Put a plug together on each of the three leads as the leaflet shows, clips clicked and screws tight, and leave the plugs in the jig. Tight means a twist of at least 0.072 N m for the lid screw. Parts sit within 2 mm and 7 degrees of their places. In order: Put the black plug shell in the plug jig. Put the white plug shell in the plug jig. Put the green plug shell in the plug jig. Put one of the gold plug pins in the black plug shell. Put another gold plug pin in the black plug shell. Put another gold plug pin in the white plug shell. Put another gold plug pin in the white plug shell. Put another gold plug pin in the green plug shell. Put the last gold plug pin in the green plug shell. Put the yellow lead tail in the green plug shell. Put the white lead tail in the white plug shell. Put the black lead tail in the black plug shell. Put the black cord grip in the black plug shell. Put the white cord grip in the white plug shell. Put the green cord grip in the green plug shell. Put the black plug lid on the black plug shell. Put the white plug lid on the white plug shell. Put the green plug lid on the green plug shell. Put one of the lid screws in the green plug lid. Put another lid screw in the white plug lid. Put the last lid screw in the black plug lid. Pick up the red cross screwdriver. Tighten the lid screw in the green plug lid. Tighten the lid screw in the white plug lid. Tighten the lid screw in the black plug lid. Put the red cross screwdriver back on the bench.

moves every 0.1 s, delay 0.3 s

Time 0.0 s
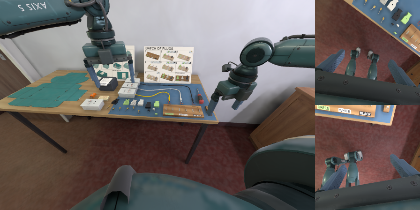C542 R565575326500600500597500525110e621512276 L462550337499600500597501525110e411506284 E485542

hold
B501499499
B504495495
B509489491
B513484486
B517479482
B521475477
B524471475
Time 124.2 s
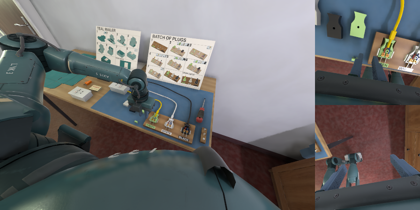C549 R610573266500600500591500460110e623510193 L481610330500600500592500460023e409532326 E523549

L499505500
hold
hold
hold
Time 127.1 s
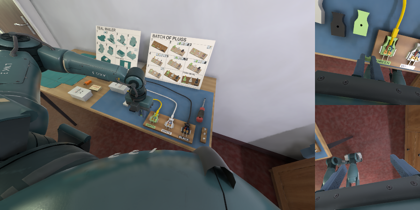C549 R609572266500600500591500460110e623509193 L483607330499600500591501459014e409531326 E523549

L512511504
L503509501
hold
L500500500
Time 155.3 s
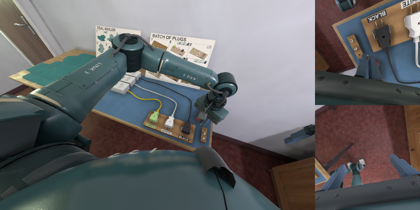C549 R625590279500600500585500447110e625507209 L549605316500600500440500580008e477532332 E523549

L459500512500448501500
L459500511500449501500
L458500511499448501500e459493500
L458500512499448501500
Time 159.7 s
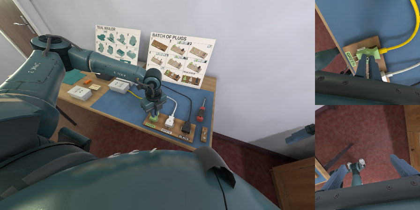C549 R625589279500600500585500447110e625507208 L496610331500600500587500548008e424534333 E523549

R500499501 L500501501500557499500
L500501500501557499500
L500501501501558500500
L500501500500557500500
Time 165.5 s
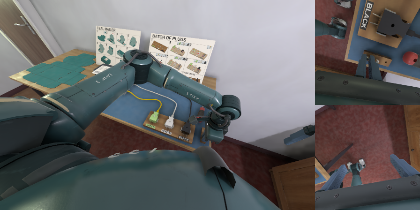C549 R625590279500600500585500447110e625508209 L553614301500600500531500595008e484542328 E523549

L485489509499458501500
L481495510499449500500
L479498512500446500500
L478500512500447501500
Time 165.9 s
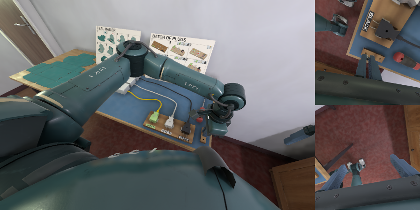C549 R625590279500600500585500447110e625508209 L550605303500600500514500599008e481536330 E523549

L478501512500447501500
L478501512500447501500
L478500512500447501500e477495505
L477500512500447500500e476493504
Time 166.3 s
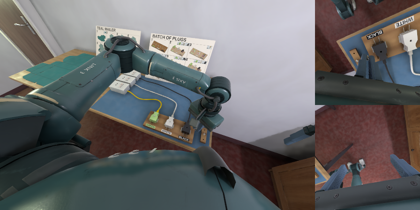C549 R625590279500600500585500447110e625508209 L541603308501600500441500581008e471535334 E523549

L477500513500447500500
L478500512499448500500
L478500512499447501500
L478500512499446501500
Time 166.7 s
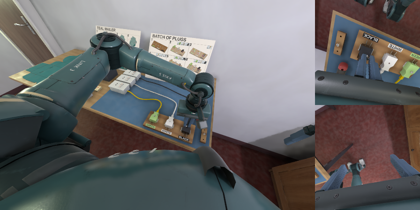C549 R625590279500600500585500447110e625508209 L532603313500600500401500516008e461533336 E523549

L479501512500448501500
L482502510500454500500
L487504508500464500500
L491509505500479501500
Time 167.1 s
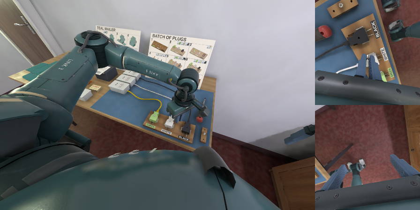C549 R625590279500600500585500447110e625507208 L522603318500600500419500442008e451533337 E523549

L495512502500493501500
L498509501500499500500
hold
hold
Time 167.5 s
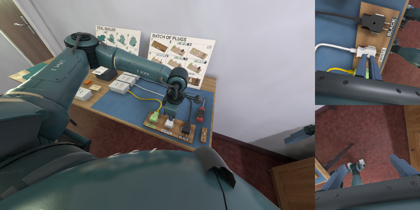C549 R625590279500600500585500447110e625507209 L516605322500600500459500409008e444534337 E523549

hold
L500503500
L500505500
L500507500
L500506500
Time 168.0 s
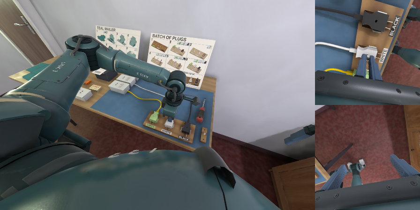C549 R625590279500600500585500447110e625507209 L516607322500600500460500408008e444536337 E523549

Re500499500 L500506500e499507500
L500505500501503500500
L500504500501523500500
L500501500500544500500
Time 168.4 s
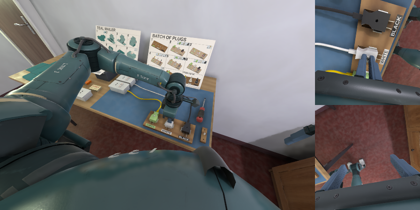C549 R625590279500600500585500447110e625507209 L516610322500600500460500408008e444537337 E523549

L500501500500554500500
L500501500500557500500
L500502500500557500500e501495501
L500502500500556500500
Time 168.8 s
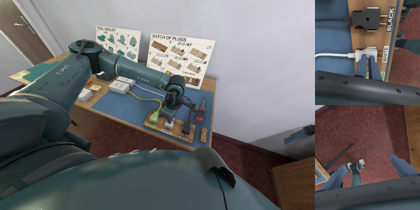C549 R625590279500600500585500447110e625507209 L516611322500600501433500426008e444539337 E523549

L500502500500557500500
L500501500500557500500
L500501500500557500500
L501501500500557500500e502496500
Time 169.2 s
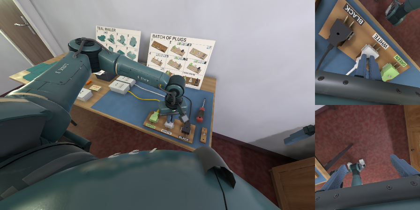C549 R625590279500600500585500447110e625507209 L516611322500600500400500500008e444537337 E523549

L501501500500557500500
L501501500500557499500
L501501500500558499500
L501501500500558500500
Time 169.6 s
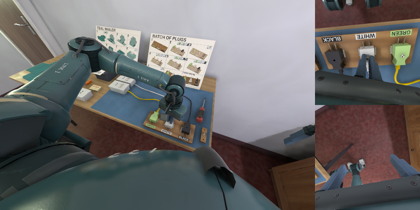C549 R625590279500600500585500447110e625507209 L516611322500600500433500574008e445536337 E523549

L501501500500557500500e502496500
L501501500500556499500
L501501500500556499500
L501501500500557500500
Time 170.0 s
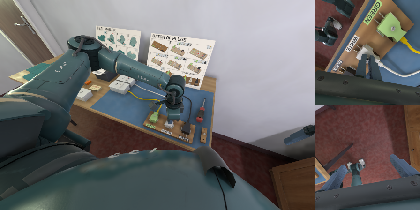C549 R625590279500600500585500447110e625507209 L516611322500600500511500599008e445536337 E523549

L501501500500557500500e502498500
L501501500500556500500
L501501500500556499500
L501501500500557499500e500496500
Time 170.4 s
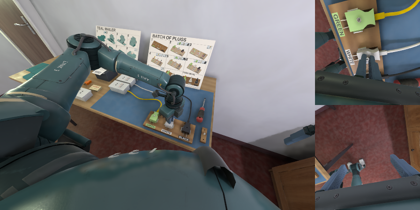C549 R625590279500600500585500447110e625507209 L516611322500600500581500559008e445535337 E523549

L501501500500557500500
L501501500501557500500
L501501500501557500500
L500501500500557500500
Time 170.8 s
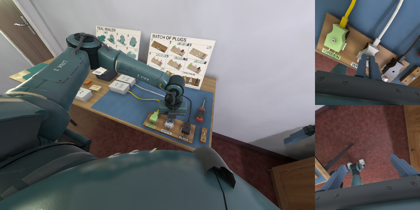C549 R625590279500600500585500447110e625508209 L516612322500600500598500480008e445534337 E523549

L500501500500557500500
L500501500500553500500
L501501500500533500500e501497500
L501501500500513500500
